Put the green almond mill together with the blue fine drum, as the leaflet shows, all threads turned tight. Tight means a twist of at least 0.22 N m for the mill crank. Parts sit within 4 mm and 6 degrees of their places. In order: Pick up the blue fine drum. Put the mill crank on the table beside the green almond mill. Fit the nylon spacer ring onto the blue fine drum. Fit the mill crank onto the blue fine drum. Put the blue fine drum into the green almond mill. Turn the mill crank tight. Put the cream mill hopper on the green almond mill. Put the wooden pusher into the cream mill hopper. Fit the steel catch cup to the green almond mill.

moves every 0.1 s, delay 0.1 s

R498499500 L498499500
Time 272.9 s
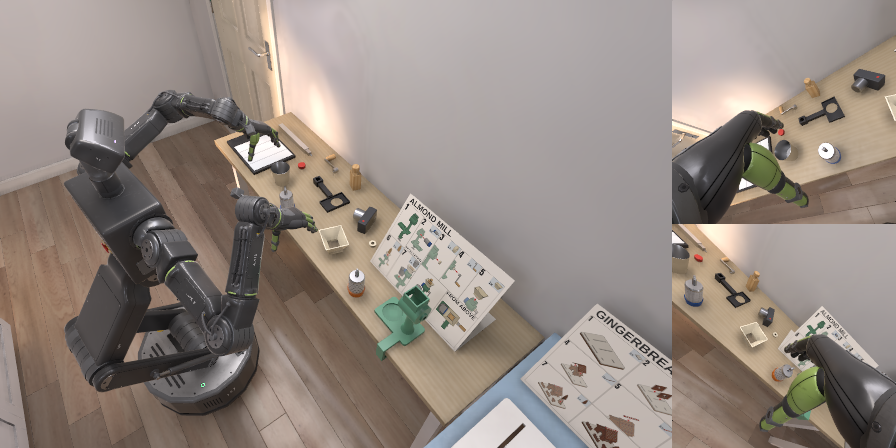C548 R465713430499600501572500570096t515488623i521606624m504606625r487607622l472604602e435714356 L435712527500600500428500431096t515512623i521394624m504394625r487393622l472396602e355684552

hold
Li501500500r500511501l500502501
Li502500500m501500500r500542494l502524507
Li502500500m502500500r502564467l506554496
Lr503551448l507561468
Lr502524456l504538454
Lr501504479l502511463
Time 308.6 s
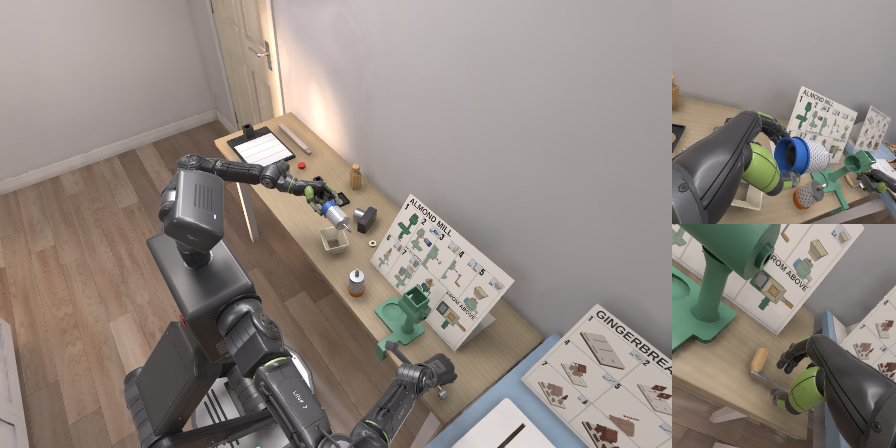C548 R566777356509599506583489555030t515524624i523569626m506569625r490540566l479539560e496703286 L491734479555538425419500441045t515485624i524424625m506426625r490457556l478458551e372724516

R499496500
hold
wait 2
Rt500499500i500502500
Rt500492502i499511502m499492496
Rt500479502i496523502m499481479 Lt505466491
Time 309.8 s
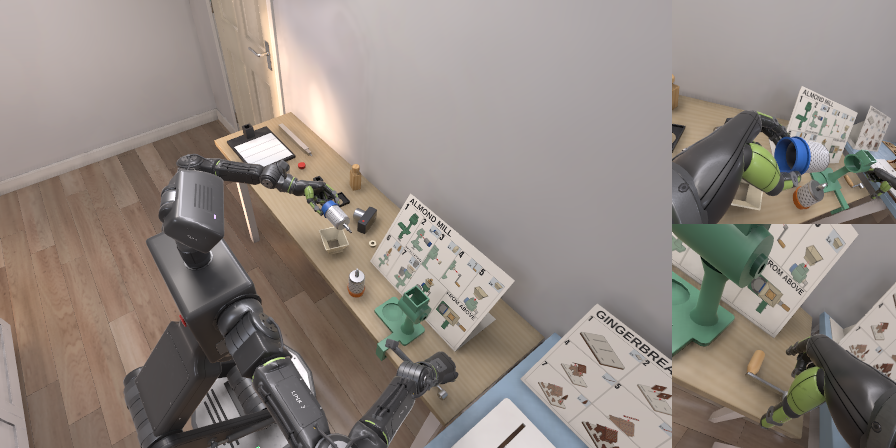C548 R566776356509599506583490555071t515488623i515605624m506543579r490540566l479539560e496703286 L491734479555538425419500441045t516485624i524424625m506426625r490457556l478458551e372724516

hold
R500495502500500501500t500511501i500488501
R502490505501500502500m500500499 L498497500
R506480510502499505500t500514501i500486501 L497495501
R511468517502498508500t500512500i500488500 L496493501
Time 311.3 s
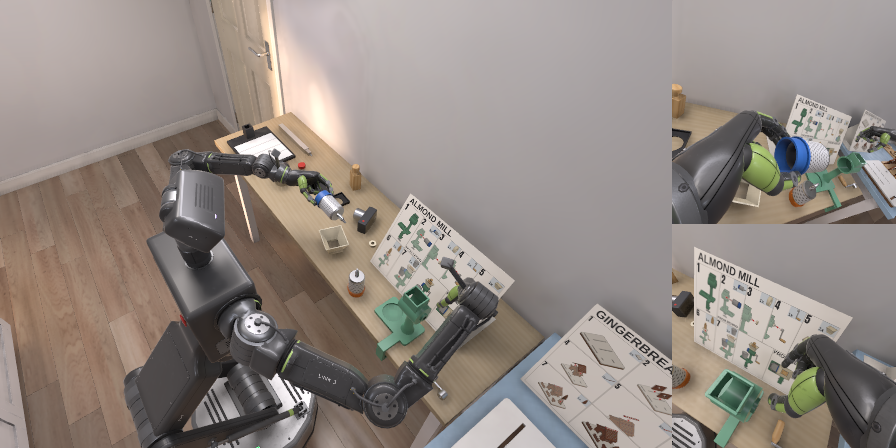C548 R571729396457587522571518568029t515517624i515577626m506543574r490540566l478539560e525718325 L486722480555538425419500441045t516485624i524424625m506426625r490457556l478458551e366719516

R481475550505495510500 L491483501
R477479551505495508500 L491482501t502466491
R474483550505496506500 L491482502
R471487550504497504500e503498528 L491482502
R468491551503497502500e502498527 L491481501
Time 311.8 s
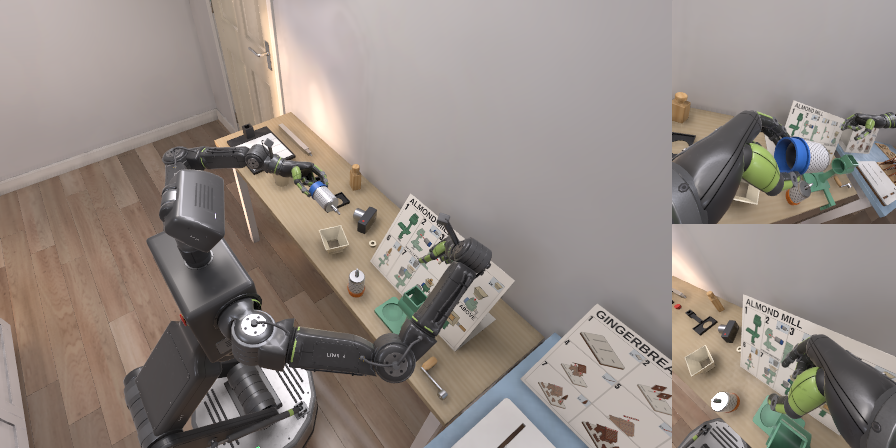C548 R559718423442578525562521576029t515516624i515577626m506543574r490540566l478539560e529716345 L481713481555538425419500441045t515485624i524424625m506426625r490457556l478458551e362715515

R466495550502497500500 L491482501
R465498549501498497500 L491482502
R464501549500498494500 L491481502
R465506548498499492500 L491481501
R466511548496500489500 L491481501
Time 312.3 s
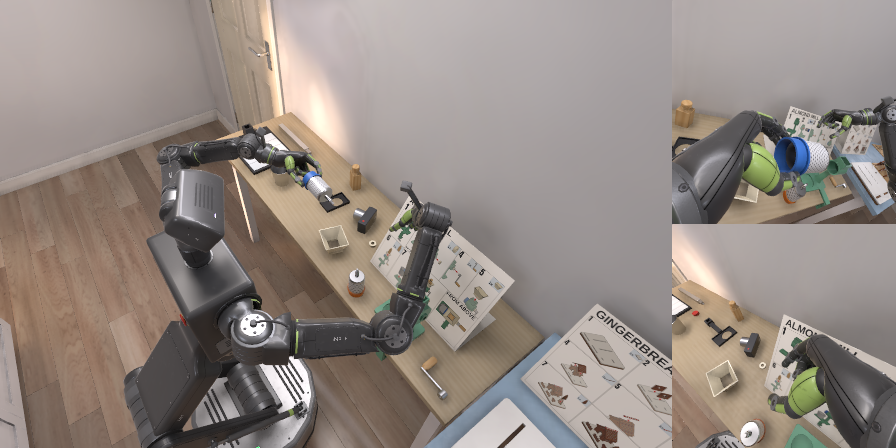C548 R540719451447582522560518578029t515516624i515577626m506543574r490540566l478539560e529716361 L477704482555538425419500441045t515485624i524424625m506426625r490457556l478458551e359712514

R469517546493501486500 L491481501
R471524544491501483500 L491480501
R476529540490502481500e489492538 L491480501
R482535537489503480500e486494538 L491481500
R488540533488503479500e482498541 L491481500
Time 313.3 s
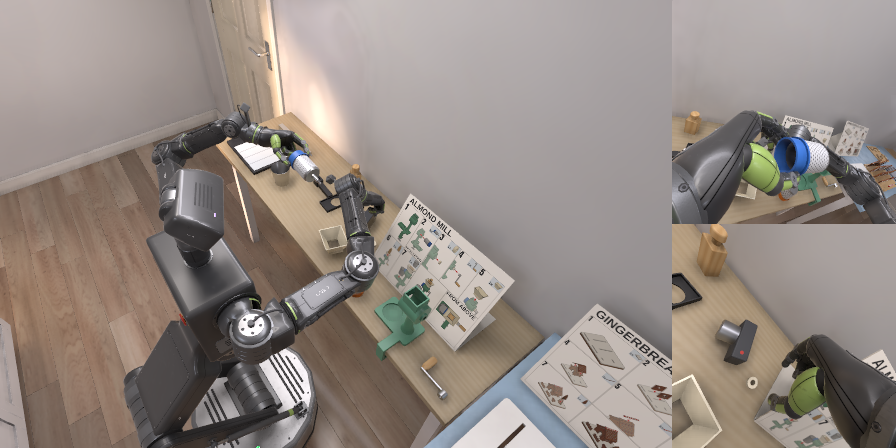C548 R526760488511598482574504567029t515516624i515577626m506543574r490540566l478539560e510714403 L468686485555538425419500441045t515485624i524424625m506426625r490457556l478458551e357708513

R504531508493503488500e475509525 L495488499
R503520505495502492500e479510518 L495489499
R502513502497501495500e485508513 L497491499
R500506500499501498500 L498494499
R500502499 Lt504466491i497519496m501515495
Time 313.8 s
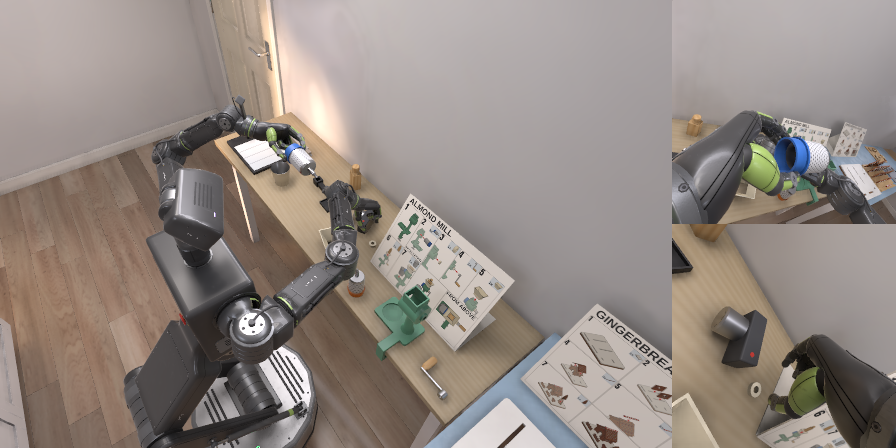C548 R528771491523593473577500564029t515516624i515577626m506543574r490540566l478539560e501718411 L466682485555538425419500441045t515485624i524424625m506426625r490457556l478458551e357708513

R500500499500500500500
R500499498
hold
hold
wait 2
R501499497
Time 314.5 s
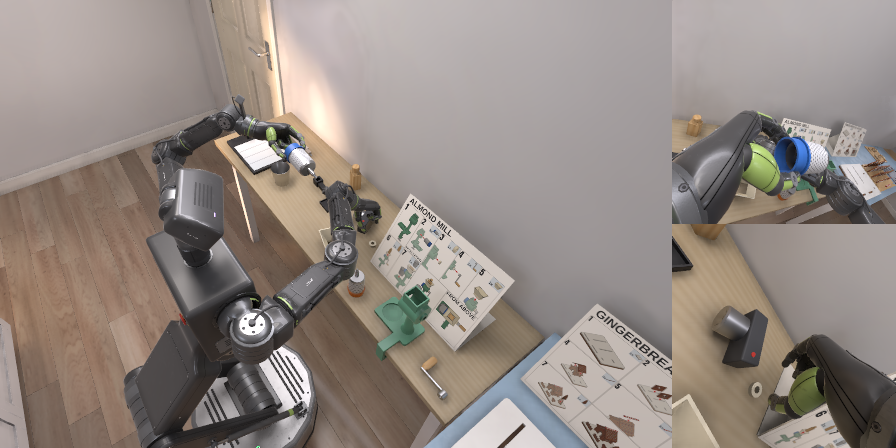C548 R528771491523593472577500564029t515516624i515577626m506543574r490540566l478539560e501718411 L466682485555538425419500441045t515485624i523424625m507426625r490457556l478458551e357708513

hold
hold
hold
R499502498
R499507496
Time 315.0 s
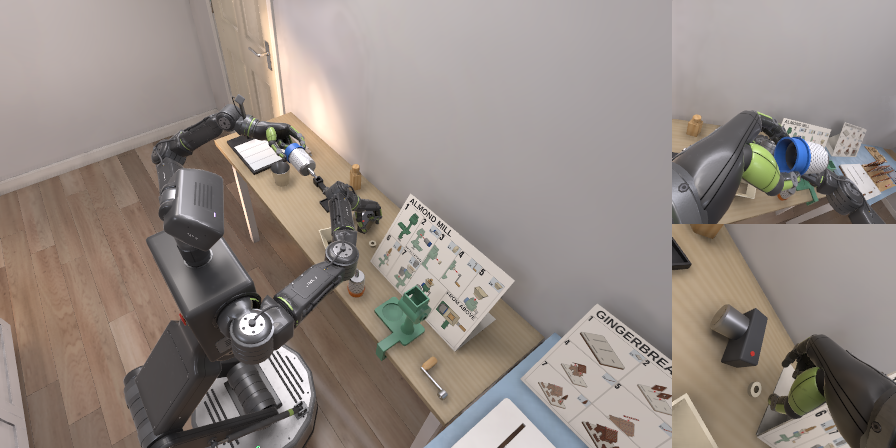C548 R528772491523593472577500564029t515516624i515577626m506543574r490540566l478539560e501719411 L466682485555538425419500441045t515485624i523424625m507426625r490457556l478458551e357708513

R499516493500500501500
R499524490 L500498498
R501527489501500501500
R503526490
R504522492
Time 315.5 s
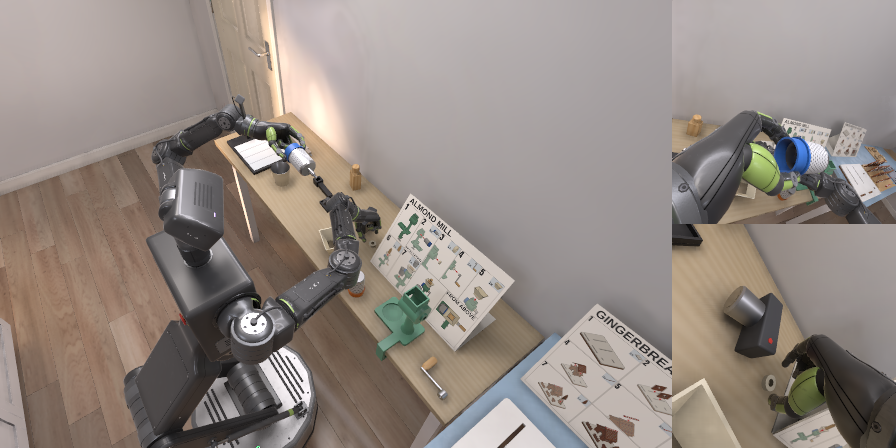C548 R528784487521594473577501564029t515516624i515577626m506543574r490540566l478539560e503726407 L466682485555538425419500441045t515485624i523424625m507426625r490457556l478458551e357708513

R504517493
R502510495
R501505497
hold
hold
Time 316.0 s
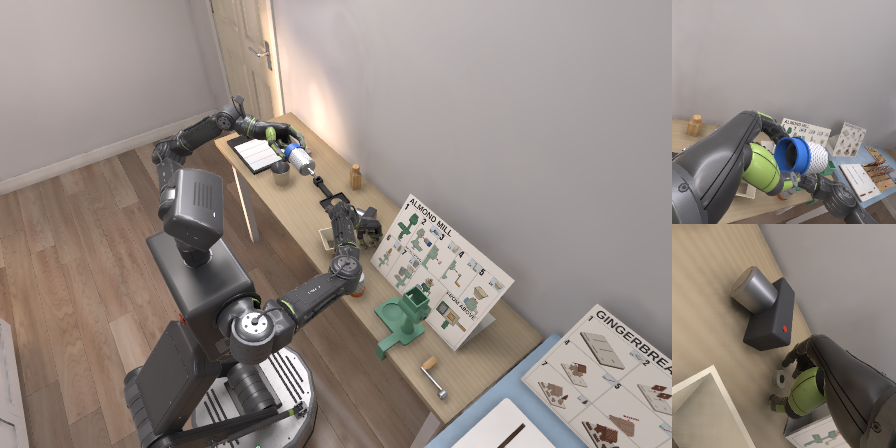C548 R529789485521594473577501564029t514516624i515577626m506543574r490540566l478539560e503729406 L465681485555538425419500441045t515485624i523424625m507426625r490457556l478458551e357708513

hold
Rt500512501i500488500
hold
Rt501513500i501486500
Ri501492499 Li499518496
Rt502507499
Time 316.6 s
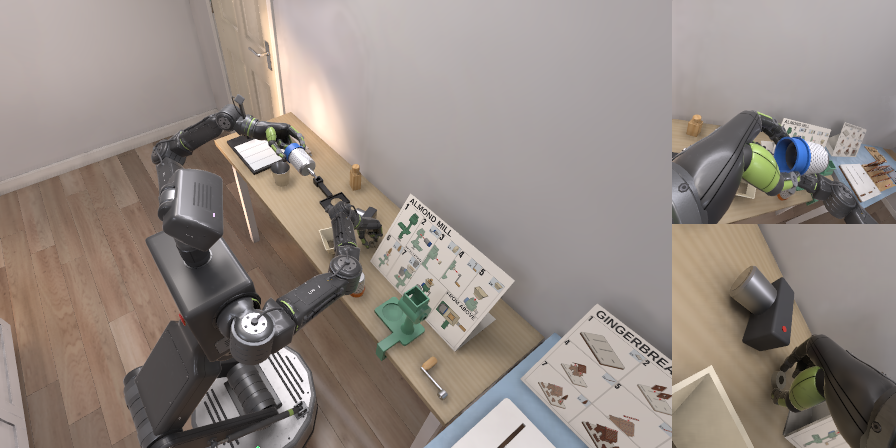C548 R530789485522594473577500564013t513527625i515567626m506543574r490540566l478539560e503729406 L466682485555538425419500441045t515485624i523424625m507426625r490457556l478458551e357708513

Rt502512497i502486496m500500499r500500499l501500499
Rt504522493i504477492m500500497r500500497l501500497
Rt505531488i506470487
R499501498t504529489m500500497r500500497l501500497
R499500498t504528489m500500497r500500497l501500498
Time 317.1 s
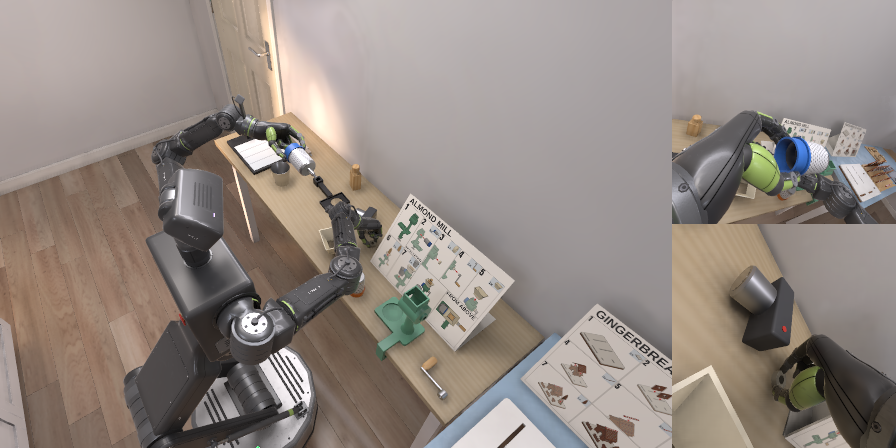C548 R530789485522594473577500564009t514530624i515564625m506543571r490540563l479539557e503729406 L466682485555538425419500441045t515485624i524424625m507426625r490457556l478458551e357708513

R500499498t504526490i505472489m500500497l500500498
Ri505473489m500500497r500500497l500500498
R499499498t503524491i504474490m500500497l500500498
Rt503523492i503475490m500500497r500501497l500501498
Rt502519494i504479493m500500497l500501498
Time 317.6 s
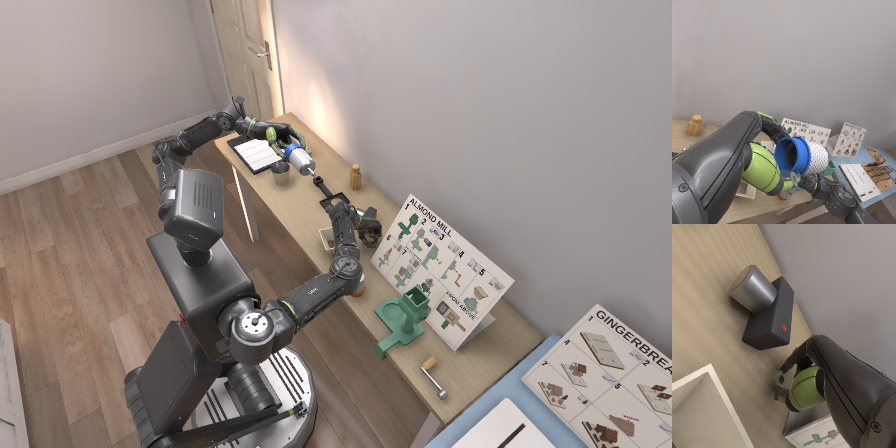C548 R530789485522594473577501564009t514530624i515564625m506544566r490540559l479540553e504729406 L466682485555538425419500441045t515485624i524424625m507426625r490457556l478458551e357708513

Rt502521493i504478492m500500497r500501498l500501498
Ri504477492m500501498
Rt502518495i503480494r499501499l500501499
Rt502515496i503483495m500501499r499501499
R500497499t502517495i503481494l500501499 Lt505466492m498515496
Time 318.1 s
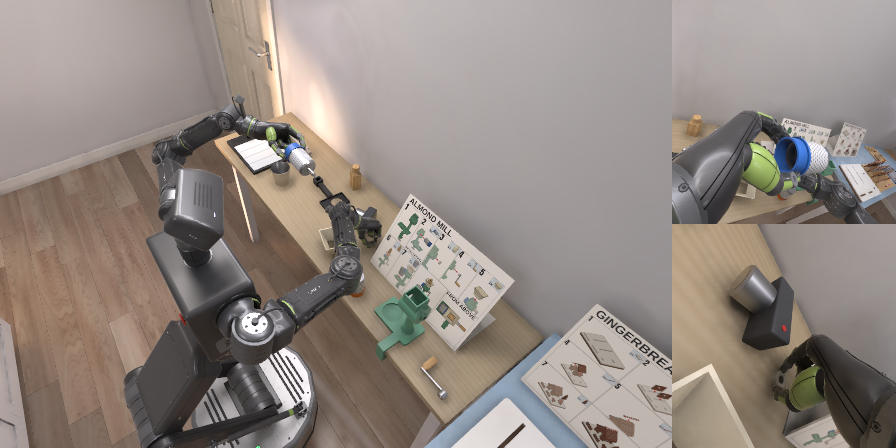C548 R529789485522594473577501564011t514529624i515564626m506545563r490542557l478541551e504729406 L466681485555538425419500441045t515485624i524424625m507426625r490457556l478458551e357708513

R500494498t502511497i502488496r500501499
R500485498t501508498i501490497e504490500 L500499498
R500472497i500491497r500501499e508482497 L500499497
R501458494502502502500t501510498i501490498 L502500496
R501448491503503503500t501511497i501489497 L504502495499500501500t502466491
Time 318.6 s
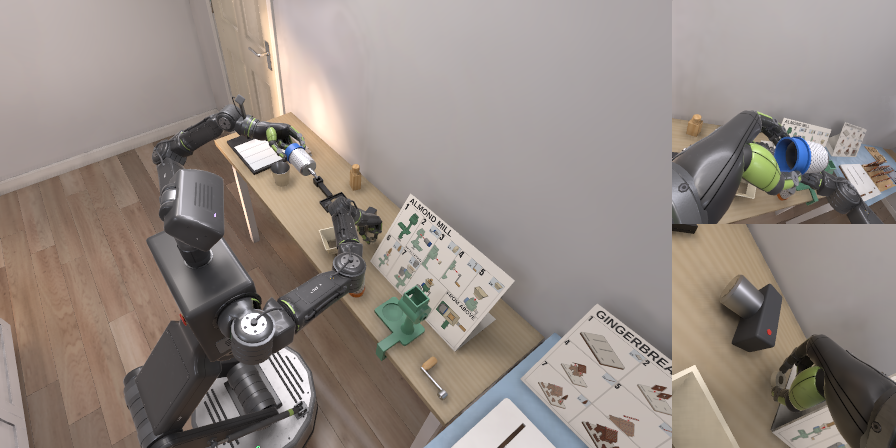C548 R530778484521594474577500563012t514528624i515564626m506545562r490543556l478542551e508722404 L466682485555537425419500441045t517485625i523424625m505427625r490457556l478458551e358708514

R502443489504503504500t501513496i502487496 L506505494499500502500
R503440487504504504500t501514496i502485495 L507507493499500502500
R503441485504505504500t501516496i503483495e512471487 L507507492499500502500
R503441484505505505500t502521494i504480493e510471487 L508508492499500503500e506500503
R503441482506505506500t502524492i504476491e510473485 L509509491498500503500
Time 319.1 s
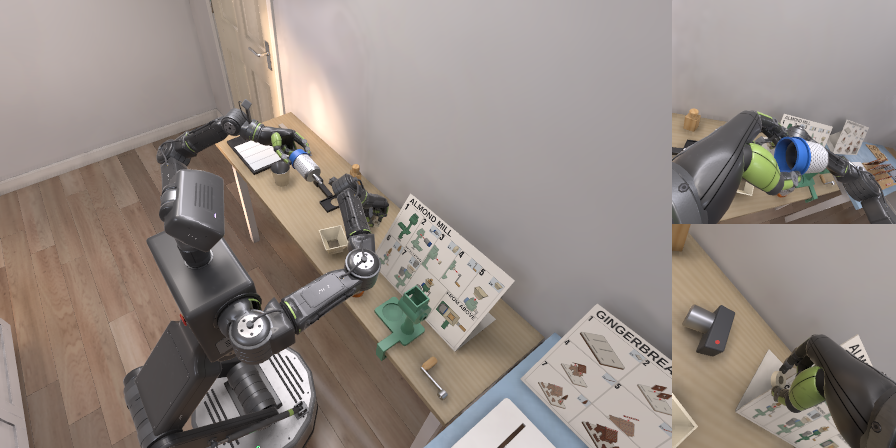C548 R531747478512597481582501558011t514529624i516564626m506545562r490543555l478542551e515708396 L470686482553538424419495441045t516485625i523424625m505426625r490457556l478458551e361709515

R504442480506505506500t502525491i504475490 L510509491498500503500
R505444476507506507500t502524492 L511512490498500503500
R506444472508507508500t502523492i503477491 L513514489498500504500t501466491m501514495
R507449466509508509500t504521493e511473470 L515516488497500504500
R508454460510509511500t508525491i500474489e512474464 L518518487497500504500
